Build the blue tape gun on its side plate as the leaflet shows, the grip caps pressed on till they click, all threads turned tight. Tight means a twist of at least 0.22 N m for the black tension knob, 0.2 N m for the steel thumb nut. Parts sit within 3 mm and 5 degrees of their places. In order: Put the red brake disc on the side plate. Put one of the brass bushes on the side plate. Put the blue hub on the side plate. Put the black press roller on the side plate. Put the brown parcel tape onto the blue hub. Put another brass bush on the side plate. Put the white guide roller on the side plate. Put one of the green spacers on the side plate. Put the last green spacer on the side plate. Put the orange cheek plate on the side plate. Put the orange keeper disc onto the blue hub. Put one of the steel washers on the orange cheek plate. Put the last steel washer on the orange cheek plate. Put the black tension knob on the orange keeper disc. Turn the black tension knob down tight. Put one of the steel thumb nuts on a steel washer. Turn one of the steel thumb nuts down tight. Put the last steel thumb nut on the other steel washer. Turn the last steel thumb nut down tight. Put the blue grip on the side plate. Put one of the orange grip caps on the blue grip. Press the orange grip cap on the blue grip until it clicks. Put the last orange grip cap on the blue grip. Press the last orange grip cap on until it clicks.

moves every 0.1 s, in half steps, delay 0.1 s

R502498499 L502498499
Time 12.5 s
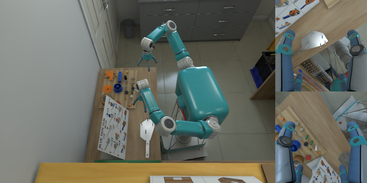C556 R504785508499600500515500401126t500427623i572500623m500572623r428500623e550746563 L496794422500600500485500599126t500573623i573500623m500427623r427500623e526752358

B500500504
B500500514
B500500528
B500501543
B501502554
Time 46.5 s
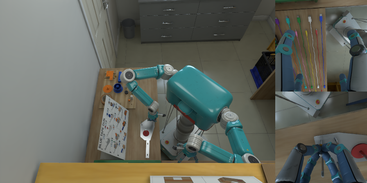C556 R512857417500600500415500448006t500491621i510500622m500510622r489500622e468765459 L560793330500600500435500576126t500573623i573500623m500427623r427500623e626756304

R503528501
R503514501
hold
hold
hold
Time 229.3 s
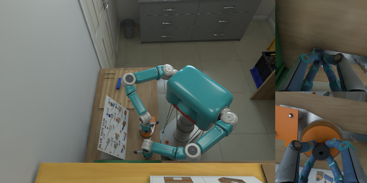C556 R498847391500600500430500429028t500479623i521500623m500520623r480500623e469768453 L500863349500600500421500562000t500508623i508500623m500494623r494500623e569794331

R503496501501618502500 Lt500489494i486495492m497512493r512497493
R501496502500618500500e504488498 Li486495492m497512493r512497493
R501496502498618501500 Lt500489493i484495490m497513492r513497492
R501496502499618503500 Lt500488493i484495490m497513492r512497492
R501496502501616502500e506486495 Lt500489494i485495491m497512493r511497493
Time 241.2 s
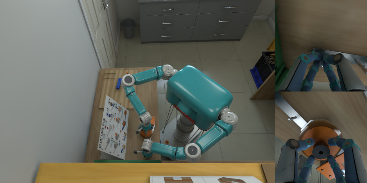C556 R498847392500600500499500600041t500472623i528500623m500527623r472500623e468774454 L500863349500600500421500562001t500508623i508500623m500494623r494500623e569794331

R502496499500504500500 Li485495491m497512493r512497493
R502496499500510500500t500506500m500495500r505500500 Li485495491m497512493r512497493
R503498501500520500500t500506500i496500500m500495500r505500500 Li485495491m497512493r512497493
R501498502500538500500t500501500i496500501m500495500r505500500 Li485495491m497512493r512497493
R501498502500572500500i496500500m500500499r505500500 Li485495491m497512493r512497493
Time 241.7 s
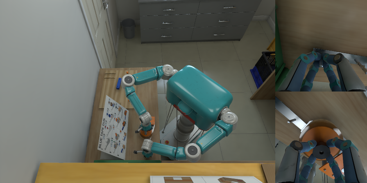C556 R498847391500600500510500599031t500479624i524500623m500523624r478500623e468774454 L500863349500600500421500562001t500508623i508500623m500494623r494500623e569794331

R501498502501604502500t500510496i489500496m500487495r512500495e503494496 Li485495491m497512493r512497493
R501498502501616502500t500524487i472500483m500470482r529500482 Li485495491m497512493r512497493
R501498502501618502500t500534476i459500467m500458466r541500465 Li485495491m497512493r512497493
R501498502501620502500t500535473i458500463m500457462r542500461 Lt500487492i483495490m497514492r513497492
R501496502501620502500t500534474i459500464r542500462e503490496 Lt500489493i485495491m497512493r512497493
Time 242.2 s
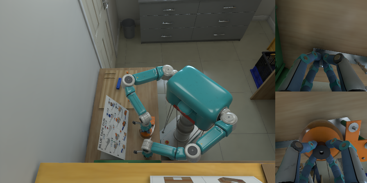C556 R498847391500600500588500547027t500481623i521500622m500521622r481500622e468774454 L500863349500600500421500562001t500508623i508500623m500494623r494500623e569794331

R501496502499620503500i459500465m500458463r541500463 Li485495491m497512493r512497493
R501496502499622503500t500533475 Li485495492m497512493r512497494
R503496501500620500500e502490499 Li485495492m497512493r512497494
R503496501500620500500 Li485495491m497512493r512497493
R503496501501620502500 Lt500488493i483495490m497514492r514497492
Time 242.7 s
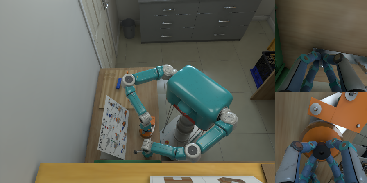C556 R498847391500600500582500442026t500481623i521500622m500520622r481500622e468772454 L500863349500600500421500562001t500508623i508500623m500494623r494500623e569794331

R503496501501620502500 Lt500489494i485495491m497512493r512497493
R501496502501620502500 Li485495491m497512493r512497493
R501496502500620500500e501488502 Lt500488493i484495490m497513492r512497492
R501496502498620501500 Lt500489494i485495491m497512493r512497493
R501496502501614502500 Li485495491m497512493r511497493
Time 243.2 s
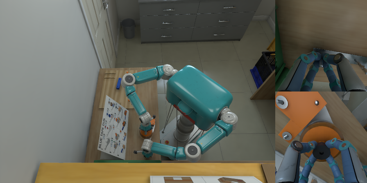C556 R498847391501600500484500401026t500481623i521500622m500520622r481500622e469770453 L500863349500600500421500562001t500508623i508500623m500494623r494500623e569793331

R500496500501592502500 Li485495491m497512493r511497494
R500496500501572502500e504488495 Li485495491m497512493r511497493
R500494500500560500500 Lt500488493i484495490m497513492r512497493
R500494500500560500500 Lt500489494i485495491m497512493r511497494
R501496502500560500500 Lt500487492i483495489m497514491r513497492
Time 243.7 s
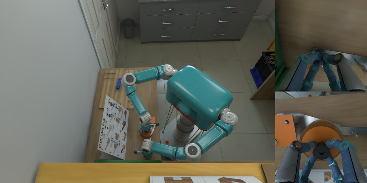C556 R498848391500600500421500439026t500481623i521500622m500520622r481500622e469768453 L500863349500600500421500562001t500508623i508500623m500494623r494500623e569794331

R501496502501558502500 Lt500489494i485495491m497512493r511497494
R501494502501558502500 Li485495491m497512493r511497494
R501494502501558502500 Li485495491m497512493r511497493
R500496500500560500500 Lt500489493i485495491m497512493r512497493
R500496500500556500500 Lt500487492i483495489m497514492r513497492
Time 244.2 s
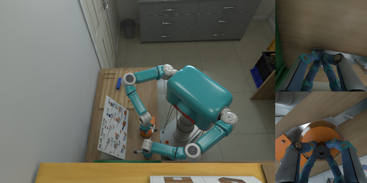C556 R498848392500600500401500489026t500481623i521500622m500520622r481500622e470767453 L500863349500600500421500562001t500508623i508500623m500494623r494500623e569794331

R500494500500542500500e504490495 Lt500489494i485495491m497512493r511497494
R501494502501528502500 Li485495491m497512493r511497494
R503496501500522500500 Lt500488492i483495489m497514491r513497492
R501496502500494500500 Lt500487492i482495489m497514491r514497492
R501496502 Li482495489m497514491r514497492
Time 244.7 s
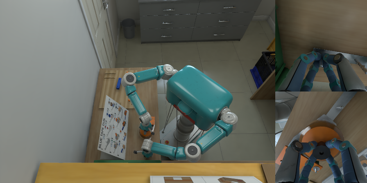C556 R498848391500600500402500518026t500481623i521500622m500520622r481500622e470766452 L500863349500600500421500562000t500508623i508500623m500494623r494500623e569794331

Li482495488m497514491r514497491
Li482495488m497514491r514497491
Li482495488m497514491r514497491
R503496501500504500500 L500496500t500489494i485495491m497512493r511497494
R503496501500512500500 Li485495491m497512493r511497493
R503496501500518500500 Li485495491m497512493r511497493
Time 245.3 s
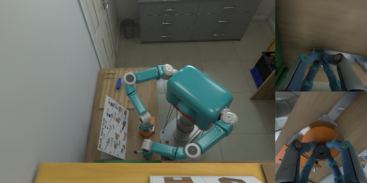C556 R498848391500600500401500515026t500481623i521500622m500520622r481500622e470766452 L500863349500600500421500562001t500508623i508500623m500494623r494500623e569794331

Li485495491m497512493r511497493
Li485495491m497512493r511497493
R501496502500502500500 Li485495491m497512493r511497493
Li485495491m497512493r511497493
R501496502500504500500 Li485495491m497512493r511497494
R501496502500506500500 Li485495491m497512493r511497494
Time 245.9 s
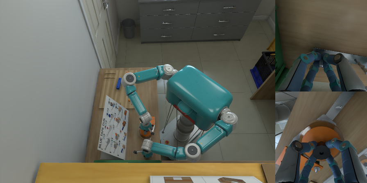C556 R498848391500600500402500521026t500481623i521500622m500520622r481500622e470766452 L500863349500600500421500562001t500508623i508500623m500494623r494500623e569794332

R501496502500508500500 Li485495491m497512493r511497494
Ri459500464m500458464 Li485495491m497512493r511497493
Li485495491m497512493r511497493
Li485495491m497512493r511497493
Li485495491m497512493r511497494
Rt500524486i469500480m500469480r531500479 Lt500487491i482495489m497514491r513497492
Rt500506498i491500497m500491497r509500497 Lt500485491i481495488m497516490r515497491
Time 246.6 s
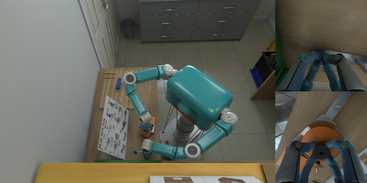C556 R498848391500600500403500524026t500481623i521500622m500520622r481500622e470766452 L500863349500600500421500562001t500508623i508500623m500494623r494500623e569794332

Rt500499500i501500500m500501500r499500500 Lt500484490i480495487m497517489r516497490
Rt500498500i502500500m500502500r498500500 Lt500485491i480495488m497516490r515497491
R500492500t500497499i503500499m500503499r497500499 Lt500489494i485495491m497512493r511498494
R499474503500500500500t500496500i504500500m500504500r496500500 Li485495491m497512493r511498494
R497454508500496500500t500495499i505500500m500504500r495500500 Li485495491m497512493r511498494
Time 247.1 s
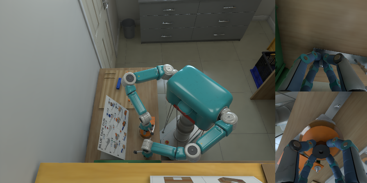C556 R498847391500600500403500524034t500476623i524500622m500523622r477500623e470766452 L500863349500600500421500562001t500508623i508500623m500494623r494500623e569794332

R493442526500490500500i503500501m500503501 Li485495491m497512493r511498493
R485446549500486500500t500498500i501500501 Lt500489493i485495491m497512493r511498493
R474464575500484500500e487472579 Li485495491m497512493r511498493
R467486592502482499500 Li485495491m497512493r511498494
R465502597502482499500 Li485495491m497512493r511498494
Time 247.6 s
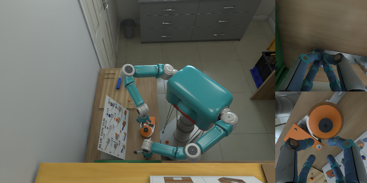C556 R493835404500600500401500513042t500472623i528500623m500527623r473500623e468759465 L500863349500600500421500562001t500508623i508500623m500494623r494500623e569794331

R466512599500482500500 Li485495491m497512493r511498494
R466516599500482500500 Li485495491m497512493r511498494
R466514599500482500500 Li485495491m497512493r511498494
R465514597500480500500 Li485495491m497512493r511498494
R465514597502480499500 Li485495491m497512493r512498494
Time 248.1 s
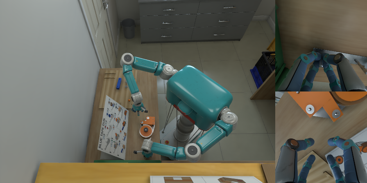C556 R483839430500600500400500496042t500472623i527500623m500527623r473500623e467760494 L500863349500600500421500562001t500508623i508500623m500494623r494500623e569794331

R465514597502482499500 Li485495491m497512493r512498494
R465512597500482500500 Li485495491m497512493r512498493
R463514598500482500500 Li485495491m497512493r512497493
R465514597500482500500 Li485495491m497512493r512497493
R465514597500480500500 Li485495491m497512493r511497493
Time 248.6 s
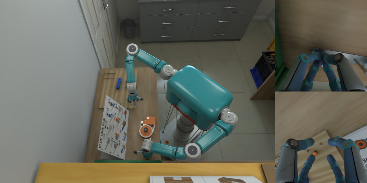C556 R472844457500600500402500479042t500472623i527500623m500527623r473500623e476763521 L500863349500600500421500562001t500508623i508500623m500494623r494500623e569794332

R463514598500480500500 Li485495491m497512493r511497493
R463514598500482500500 Li485495491m497512493r511497493
R465514597500482500500 Li485495491m497512493r511497493
R464514596500480500500 Li485495491m497512493r511497493
R465514593500480500500e543502534 Li485495491m497512493r511497494
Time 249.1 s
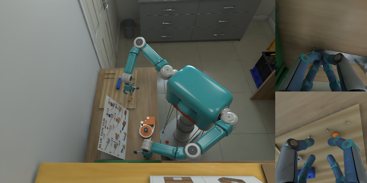C556 R462848483501600500407501462042t500472623i527500623m500527623r473500623e492762539 L500863349500600500421500562001t500508623i508500623m500494623r494500623e569794332

R468514589500482500500 Li485495491m497512493r511497494
R471516578501484502500 Li485495491m497512493r511497494
R478522566501486502500 Li485495491m497512493r512497493
R481526550500488500500 Li485495491m497512493r512497493
R488530533500492500500 Li485495491m497512493r512497493
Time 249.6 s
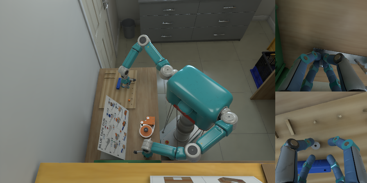C556 R454854505500600500414500449042t500472623i527500623m500527623r473500623e500762546 L500863349500600500421500562001t500508623i508500623m500494623r494500623e569794332

R495526516500494500500 Li485495491m497512493r512497493
R498512505 Li485495491m497512493r512497493
R501502502 Li485495491m497512493r512497493
Li485495491m497512493r512497493
Li485495491m497512493r512497493
Li485495491m497512493r512497493
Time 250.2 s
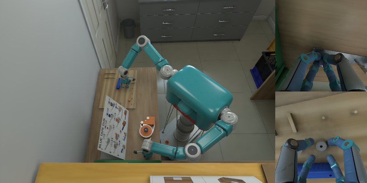C556 R453858508500600500416501446042t500472623i527500623m500527623r473500623e499763545 L500863349500600500421500562001t500508623i508500623m500494623r494500623e569794332

Li485495491m497512493r512497493
Li485495491m497512493r512497493
R502498499 Li485495491m497512493r512497493
Li485495491m497512493r512497493
R500498500 Li485495491m497512493r512497493
Li485495491m497512493r512497493
Li485495491m497512493r512497493
R501504502 Li485495491m497512493r512497493
R501514502 Li485495491m497512493r512497493
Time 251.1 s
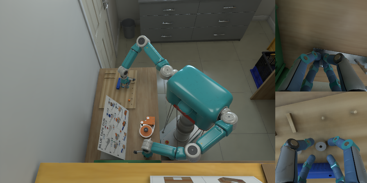C556 R453859507500600500416500446042t500472623i527500623m500527623r473500623e498763545 L500863349500600500421500562001t500508623i508500623m500494623r494500623e569794332

R501520502 Li485495491m497512493r512497493
R501520502 Li485495491m497512493r512497493
R503512501 Li485495491m497512493r512497493
Li485495491m497512493r512497493
Li485495491m497512493r512497493
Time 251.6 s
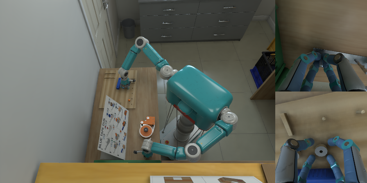C556 R453863508500600500416500446042t500472623i527500623m500527623r473500623e496763543 L500863349500600500421500562001t500508623i508500623m500494623r494500623e569794332

Li485495491m497512493r512497493
Rt500502500i498500500m500498500r501500500 Li485495491m497512493r512497493
Rt500505500i495500500m500495500r504500500 Li485495491m497512493r512497493
Rt500505500i495500500 Li485495491m497512493r512497493
Rt500505500i495500500m500495500r505500500 Li485495491m497512493r512497493
Rt500505500i495500500m500495500r505500500 Li485495491m497512493r512497493
Rt500505500i495500500m500495500r505500500 Li485495491m497512493r512497493
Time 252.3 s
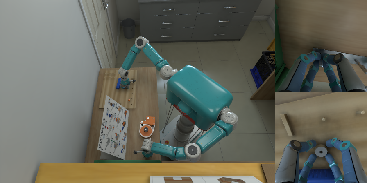C556 R453863508500600500416501446031t500478623i522500623m500522623r477500623e496763543 L500863349500600500421500562001t500508623i508500623m500494623r494500623e569794332

Rt500505500i494500500m500495500r505500500 Li485495491m497512493r512497493
Rt500505500i494500500m500495500r505500500 Li485495491m497512493r512497493
Rt500505500i494500500m500494500r505500500 Li485495491m497512493r512497493
Rt500502499i497500499m500497499r502500499 Li485495491m497512493r512497493
Rt500507496i490500494m500489494r510500495 Li485495491m497512493r512497493
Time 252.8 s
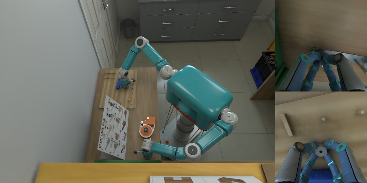C556 R453863508500600500416500446021t500483624i517500624m500518624r482500624e496763543 L500863349500600500421500562001t500508623i508500623m500494623r494500623e569794332

Rt500512493i483500490m500482490r517500491 Li485495491m497512493r512497493
Rt500514492i480500488m500480488r520500489 Li485495491m497512493r512497493
Rr519500490 Li485495491m497512493r512497493
R501498502500498500500t500513493i482500490 Li485495491m497512493r512497493
Li485495491m497512493r512497493
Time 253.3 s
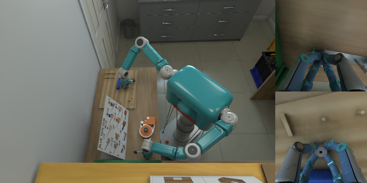C556 R453863508500600500416501446019t500484623i515500623m500516623r483500623e496763543 L500863349500600500421500562001t500508623i508500623m500494623r494500623e569794332

R500496500m500481490 Li485495491m497512493r512497493
R501482497500494500500 Li485495491m497512493r512497493
R503464494500482500500 Li485495491m497512493r512497493
R510454477498458501500 Li485495491m497512493r512497493
R517454455498436501500 Li485495491m497512493r512497493
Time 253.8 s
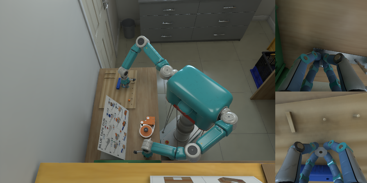C556 R453859507501600500422501437019t500484623i515500623m500516623r483500623e497763544 L500863349500600500421500562001t500508623i508500623m500494623r494500623e569794332

R524464438500420500500 Li485495491m497512493r512497493
R526474430500414500500 Li485495491m497512493r512497493
R528482424500414500500 Li485495491m497512493r512497493
R528484424499416498500 Li485495491m497512493r512497493
R530486423499414498500 Li485495491m497512493r512497493
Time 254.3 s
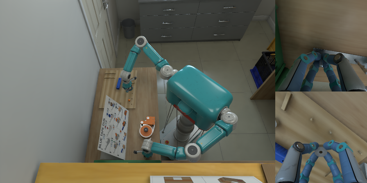C556 R460851488500600501487501401019t500484623i515500623m500516623r483500623e495762542 L500863349500600500421500562001t500508623i508500623m500494623r494500623e569794332

R531486425497414499500 Li485495491m497512493r512497493
R529484426497414499500 Li485495491m497512493r512497493
R528484424498414501500 Li485495491m497512493r512497493
R530486423498414501500e454498443 Li485495491m497512493r512497493
R530486423500414500500 Li485495491m497512493r512497493
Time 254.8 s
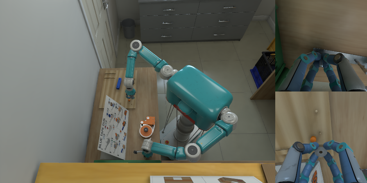C556 R468848467500600500563500422019t500484623i515500623m500516623r483500623e484763533 L500863349500600500421500562001t500508623i508500623m500494623r494500623e569794332

R528484424500414500500 Li485495491m497512493r512497493
R529486426499414498500 Li485495491m497512493r512497493
R529484426499414498500 Li485495491m497512493r512497493
R529484426499414498500 Li485495491m497512493r512497493
R528486424497414499500 Li485495491m497512493r512497493
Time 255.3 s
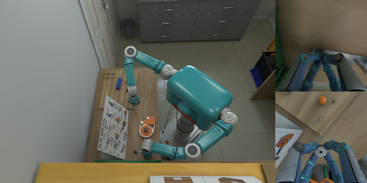C556 R476845447500600501600500492019t500484623i515500623m500516623r483500623e473762515 L500863349500600500421500562001t500508623i508500623m500494623r494500623e569794331

R530486423498414501500e474492416 Li485495491m497512493r512497493
R530484423498414501500 Li485495491m497512493r512497493
R528484424499416498500 Li485495491m497512493r512497493
R529488426499414498500 Li485495491m497512493r512497493
R529488426498414501500 Li485495491m497512493r512497493
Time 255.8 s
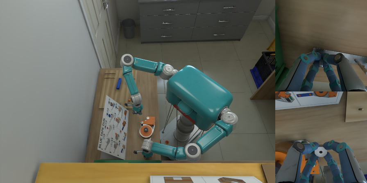C556 R483842426500600501574499567019t500484623i515500623m500516623r483500623e466761493 L500863349500600500421500562001t500508623i508500623m500494623r494500623e569794332

R526494432498422501500e498500427 Li485495491m497512493r512497493
R523504441499430498500 Li485495491m497512493r512497493
R518514457499442498500 Li485495491m497512493r512497493
R512522476500456500500 Li485495491m497512493r512497493
R506516490498474501500 Li485495491m497512493r512497493
